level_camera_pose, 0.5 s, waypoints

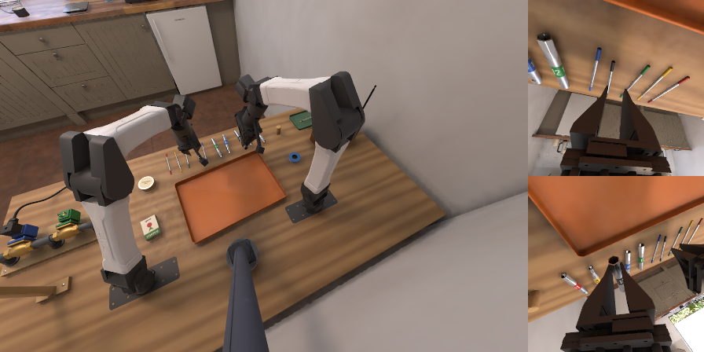R -76 538 481, -42 90 13, -84 -33 -44, 16. L -298 584 474, -23 91 35, -86 -1 -52, 26. Camera 630, 0 85 52, 100 0 0
R481635370458590513416467456016 L425646369477591535414499448026

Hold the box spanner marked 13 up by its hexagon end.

R498629340460591495444471422006
